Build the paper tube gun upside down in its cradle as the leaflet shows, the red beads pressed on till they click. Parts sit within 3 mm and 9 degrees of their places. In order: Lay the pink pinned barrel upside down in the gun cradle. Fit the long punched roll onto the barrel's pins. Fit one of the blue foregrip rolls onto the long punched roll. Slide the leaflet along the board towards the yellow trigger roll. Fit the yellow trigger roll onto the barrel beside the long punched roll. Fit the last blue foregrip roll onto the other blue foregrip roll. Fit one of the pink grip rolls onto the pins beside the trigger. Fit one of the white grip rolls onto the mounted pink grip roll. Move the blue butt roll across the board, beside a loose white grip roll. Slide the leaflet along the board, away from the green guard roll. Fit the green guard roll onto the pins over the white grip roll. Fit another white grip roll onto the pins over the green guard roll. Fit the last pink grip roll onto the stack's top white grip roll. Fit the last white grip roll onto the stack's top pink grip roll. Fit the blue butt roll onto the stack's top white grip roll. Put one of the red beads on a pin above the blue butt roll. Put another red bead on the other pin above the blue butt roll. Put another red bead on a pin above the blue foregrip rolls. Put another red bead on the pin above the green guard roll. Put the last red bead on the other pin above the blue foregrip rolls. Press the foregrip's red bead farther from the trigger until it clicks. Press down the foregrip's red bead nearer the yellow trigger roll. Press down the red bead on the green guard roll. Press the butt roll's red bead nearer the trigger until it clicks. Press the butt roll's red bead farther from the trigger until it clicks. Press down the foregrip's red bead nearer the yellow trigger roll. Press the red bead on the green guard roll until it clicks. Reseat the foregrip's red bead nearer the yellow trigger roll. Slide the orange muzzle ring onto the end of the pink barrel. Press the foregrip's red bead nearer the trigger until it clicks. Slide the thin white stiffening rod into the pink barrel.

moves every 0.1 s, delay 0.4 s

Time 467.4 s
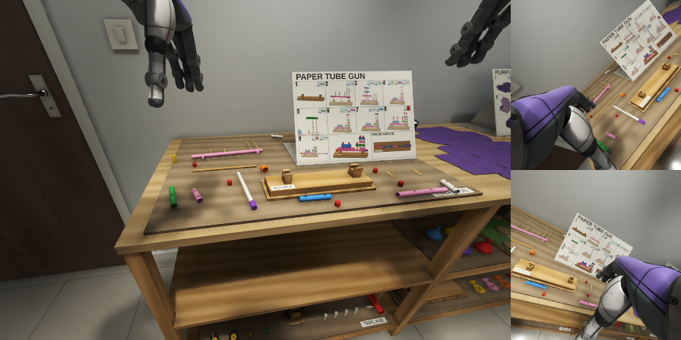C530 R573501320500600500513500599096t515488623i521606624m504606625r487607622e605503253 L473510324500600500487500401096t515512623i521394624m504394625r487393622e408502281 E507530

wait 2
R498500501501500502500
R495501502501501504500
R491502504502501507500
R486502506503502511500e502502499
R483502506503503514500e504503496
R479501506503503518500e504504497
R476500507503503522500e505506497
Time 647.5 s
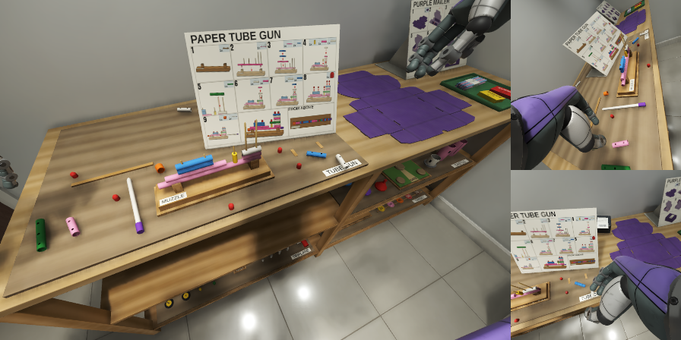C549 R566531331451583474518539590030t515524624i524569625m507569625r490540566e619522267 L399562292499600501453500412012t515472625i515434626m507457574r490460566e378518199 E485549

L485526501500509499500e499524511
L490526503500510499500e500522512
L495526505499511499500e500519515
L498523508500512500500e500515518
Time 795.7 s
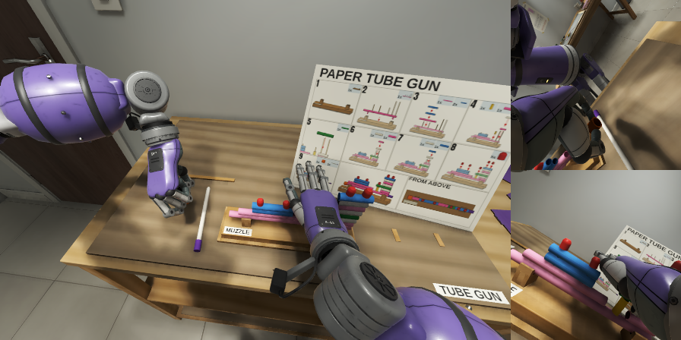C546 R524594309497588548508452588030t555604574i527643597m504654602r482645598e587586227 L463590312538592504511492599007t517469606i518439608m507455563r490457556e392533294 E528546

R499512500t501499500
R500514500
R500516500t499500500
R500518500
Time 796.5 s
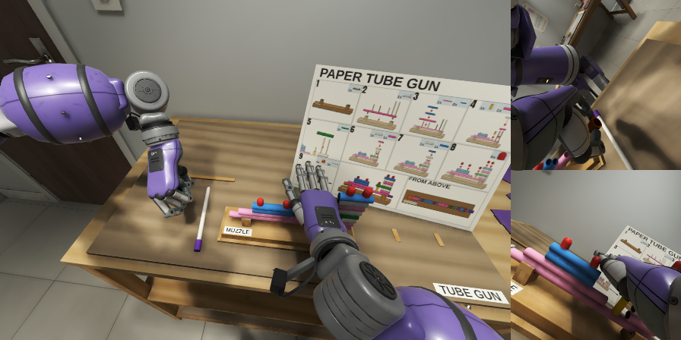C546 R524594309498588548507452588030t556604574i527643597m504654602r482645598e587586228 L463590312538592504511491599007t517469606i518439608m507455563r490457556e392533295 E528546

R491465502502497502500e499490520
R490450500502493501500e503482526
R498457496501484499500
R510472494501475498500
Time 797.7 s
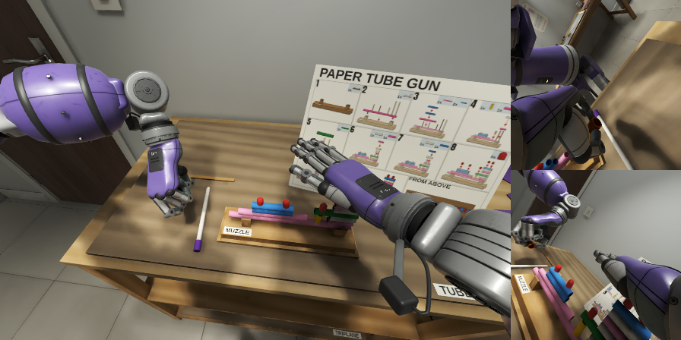C546 R529575304477588541458453578030t556604574i527643597m504654602r482645598e606563222 L463590312538592504511492599007t517469606i518439608m507455563r490457556e392533294 E528546

R500508500
R500507500500500500500
R500507500
R501508500
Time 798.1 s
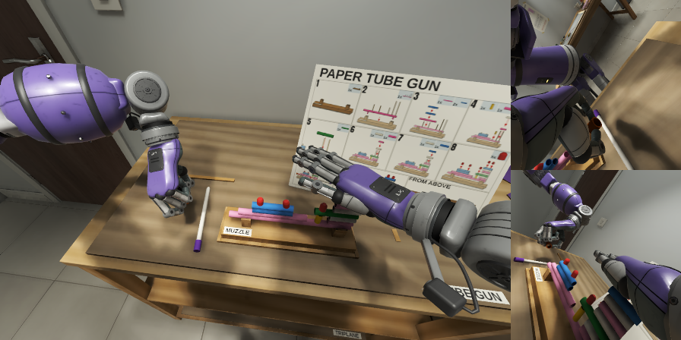C546 R532578303471588537445453569030t556604574i527643597m504654602r482645598e611555216 L463590312538592504511492599007t517469606i518439608m507455563r490457556e392533294 E528546

R501509500
R501511500
hold
R500510500
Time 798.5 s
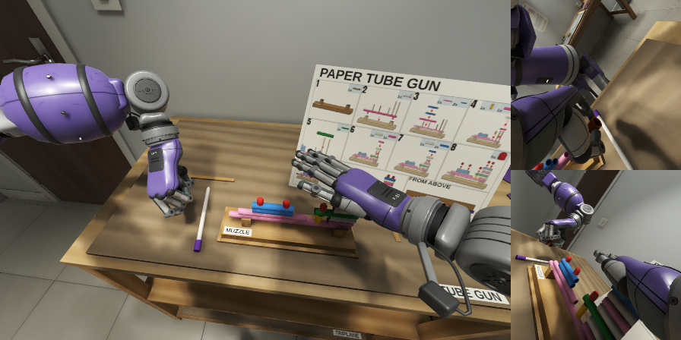C546 R532580303471588537445453569030t556604574i527643597m504654602r482645598e611556216 L463590312538592504511492599007t517469606i518439608m507455563r490457556e392533294 E528546

hold
hold
R502501500
R504494499
R510491497e506487491
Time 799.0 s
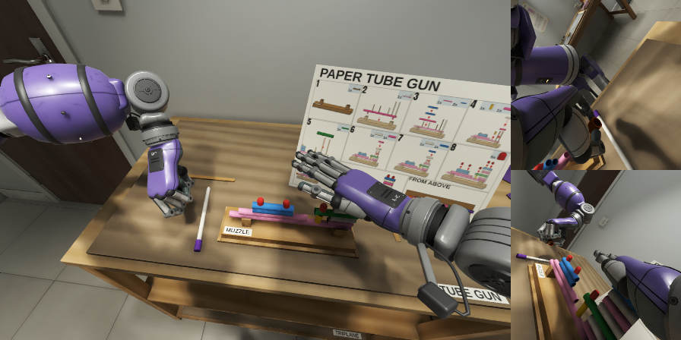C546 R532580304472588538444453568030t556604574i527643597m504654602r482645598e611557216 L463590312538592504511491599007t517469606i518439608m507455563r490457556e392533294 E528546

R515493494
R512500495
R505506498
R500508500
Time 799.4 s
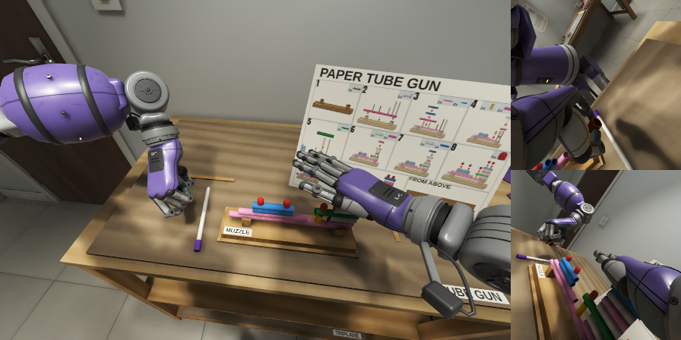C546 R533579303472589537445454569030t556604574i527643597m504654602r482645598e611555215 L463590312538592503511492599007t517469606i518439608m507455563r490457556e392533294 E528546

R499507500
R500506500
R500507500
R500509500
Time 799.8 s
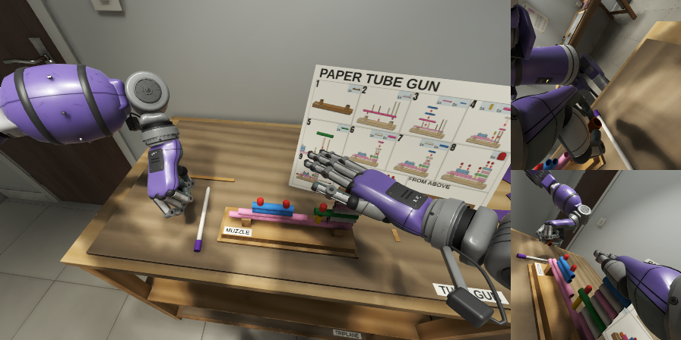C546 R537579302471588537445453569030t556604574i527643597m504654602r482645598e613552211 L463590312538592504511492599007t517469606i518439608m507455563r490457556e392533294 E528546

R500511500
hold
hold
hold
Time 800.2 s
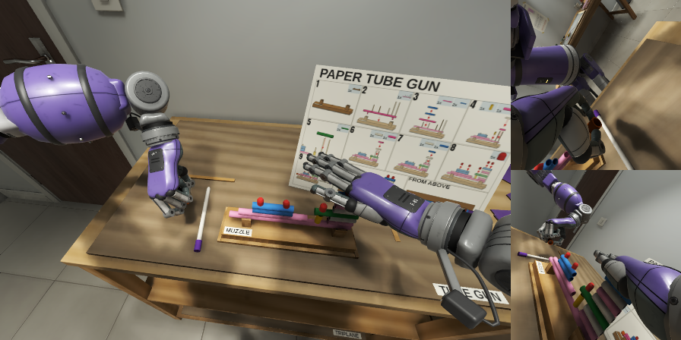C546 R537580302471588538445453569030t556604574i527643597m504654602r482645598e613553211 L463590312538592504511492599007t517469606i518439608m507455563r490457556e392533294 E528546

R500507500
R499496500499501501500
R497481500499502500500
R494462501499506496500
R491448500499509492500
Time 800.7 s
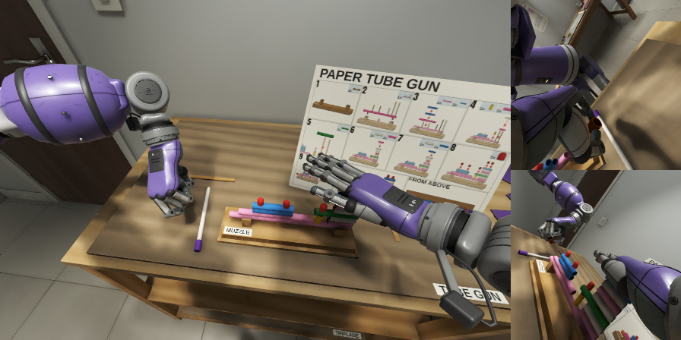C546 R537581302472588538444453568030t556604574i527643597m504654602r482645598e613553211 L463590312538592504511492599007t517469606i518439608m507455563r490457556e392533295 E528546

R488442500498512489500e497471543
R486441500497514487500e491458556
R484443501496517484500e481446567
R482456501494520482500
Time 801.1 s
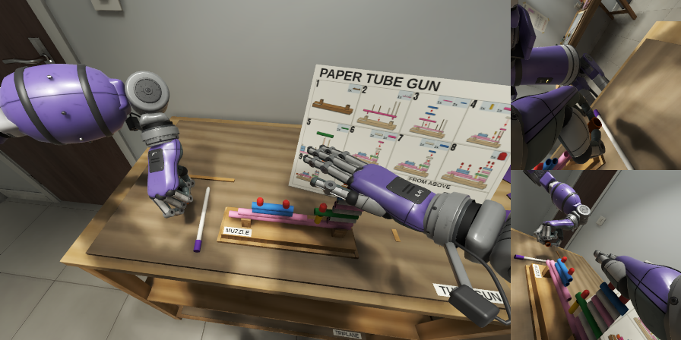C546 R536573301476590537446456571030t556604574i527643597m504654602r482645598e613551214 L463590312538592504511492599007t517469606i518439608m507455563r490457556e392533294 E528546

R480480501493522480500
R481507501492522480500e449459558
R486529502491521481500e450464544
R493541503490520483500e456465531
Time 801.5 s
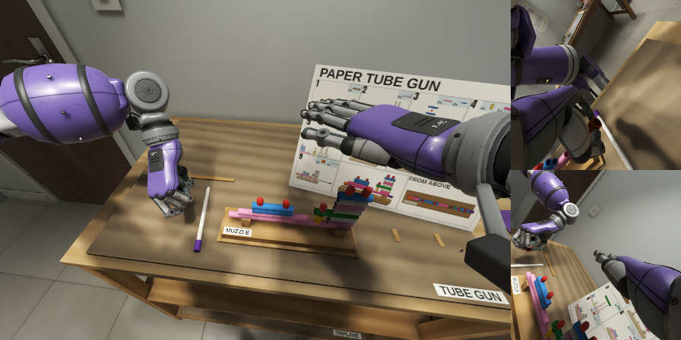C546 R531549301499593536454468583030t556604574i527643597m504654602r482645598e609536235 L463590312538592504511492599007t517469606i518439608m507455563r490457556e392533294 E528546

R503543503492516487500e469472517
R511538502494511491500e481480507
R513531501496506495500e493489501
R512523501497504497500e499496500
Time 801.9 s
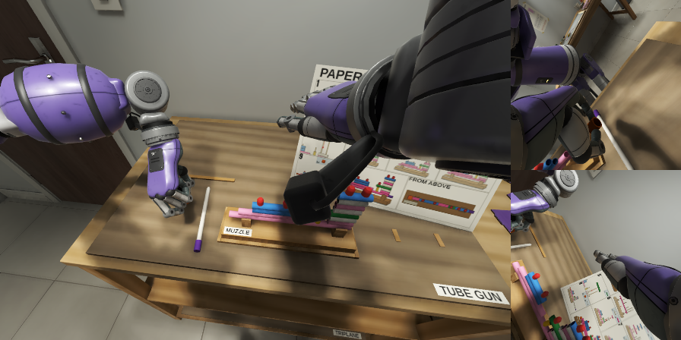C546 R525549301533592521476487596030t556604574i527643597m504654602r482645598e590517259 L463590312538592504511492599007t517469606i518439608m507455563r490457556e392533294 E528546

R506512501
R502504500
hold
hold
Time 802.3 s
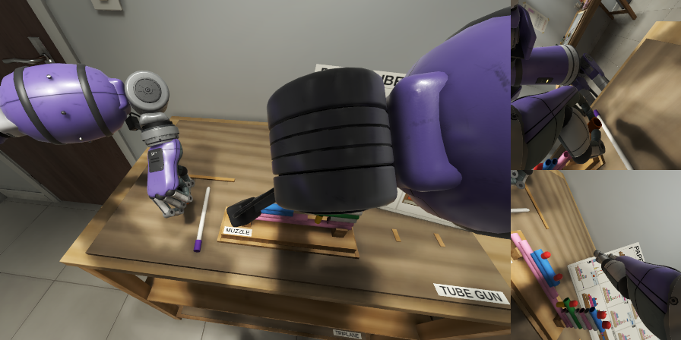C546 R529564302549587505492499600030t556604574i527643597m504654602r482645598e581507264 L463590312538592504511492599007t517469606i518439608m507455563r490457556e392533294 E528546

hold
Rt510492504i498495505m500492507r500499501
Rt522467521i494484515m499459523r501479515
Rt513438538i490473521m500411509r504428519
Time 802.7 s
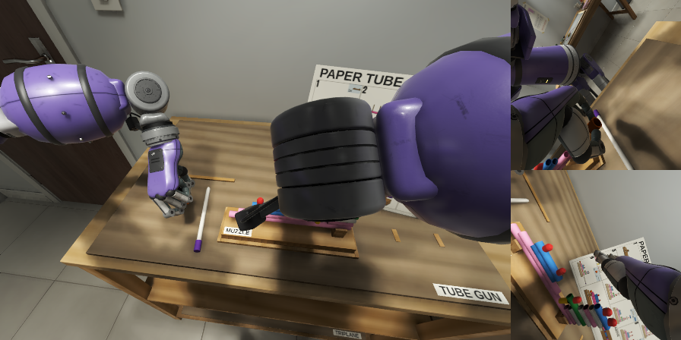C546 R531567302550587503494500600030t556604574i527643597m504654602r482645598e581508264 L463590312538592504511492599007t517469606i518439608m507455563r490457556e392533294 E528546

Rt478416544i491470519m502407470r507403484 Lt500497498
Rt441417528i495478512m503441453r506428454
Rt447450511r504472452
Rt468473498r501496477
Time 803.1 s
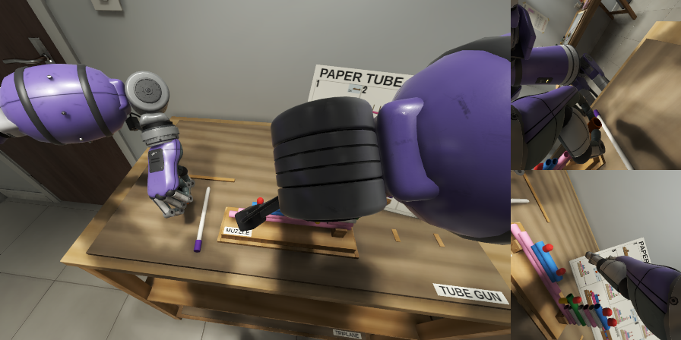C546 R530567302550587503494500600029t574584587i522632608m503624622r483629610e581508264 L463590312538592504511492599007t517469606i518439608m507455563r490457556e392533294 E528546

Rm500499494
R500501500t496502500i500497501
R500503500t499511501i500492502r500500499
R500505500t500515501i500489502
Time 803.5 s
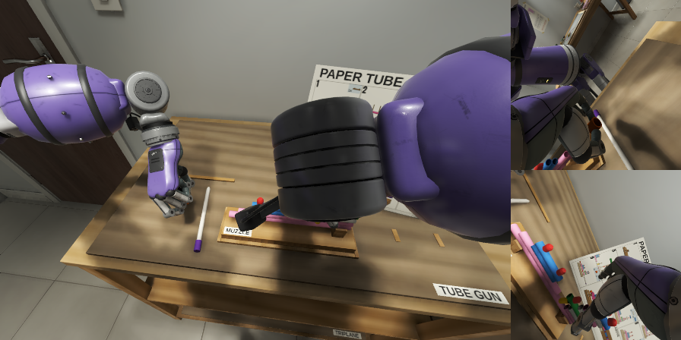C546 R530567302550587503494500600065t521496625i515606624m506544579r490541570e581508264 L463590312538592504511492599007t517469606i518439608m507455563r490457556e392533294 E528546

R500506500t500511500i500487501
R499506500t500510500i500490500
R499506500t500512499i500491499
R500506500t500512500i500491500
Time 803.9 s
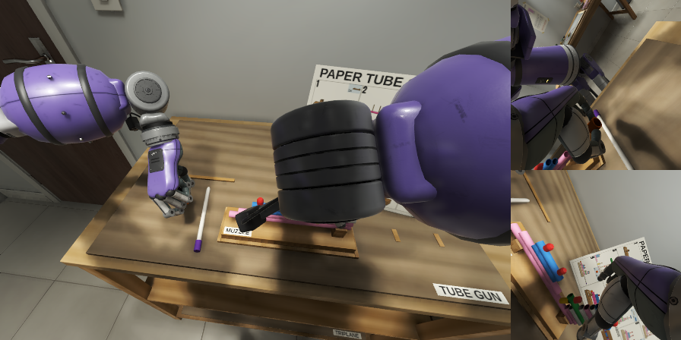C546 R531568302550587503494500600059t515498625i515599625m506543575r490540566e581508264 L463590312538592504511492599007t517469606i518439608m507455563r490457556e392533294 E528546

R500506500t500511500i500489500
R500506500t500509500i500488500
R500505500t500508500i500488500
R500505500t500500499i500496499m500500499
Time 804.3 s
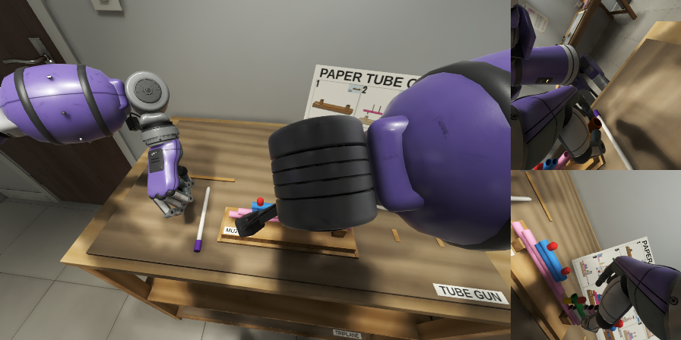C546 R530571302550587503494500600036t515513624i515585625m506543575r490540566e581510264 L463590312538592504511492599007t517469606i518439608m507455563r490457556e392533294 E528546

R500505500t500506499i500492499m500500498r500500498
R500506500t500502500i500497500m500501500r500500501
R500506500m500500501r500500501
R500506500i500498500m500500501r500500501
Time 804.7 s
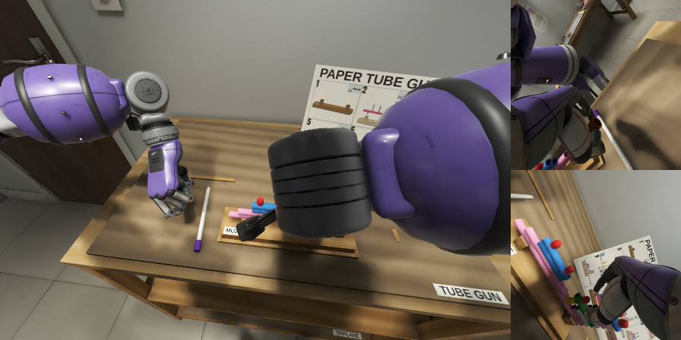C546 R530573302550587503494500600018t515524624i515571626m506543575r490540566e581511265 L463590312538592504511492599007t517469606i518439608m507455563r490457556e392533294 E528546

R500505500t500506499i500492498m500500498r500500498
R500505500t500501500i500498500m500501500r500500499
Ri500502500m500500501r500500501
Rr500500501
